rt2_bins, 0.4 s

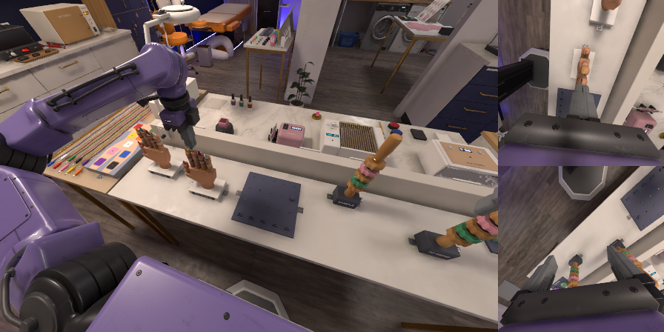R 320 -299 395, 0 0 -100, 50 87 0, 94. L 434 328 263, 0 -1 -100, 100 4 0, 0. Base. Camera 123 26 617, 61 22 -76, 34 -94 0

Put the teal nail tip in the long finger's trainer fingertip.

0 128 128 128 128 128 128 0 128 128 123 128 128 128 255 128 128 128
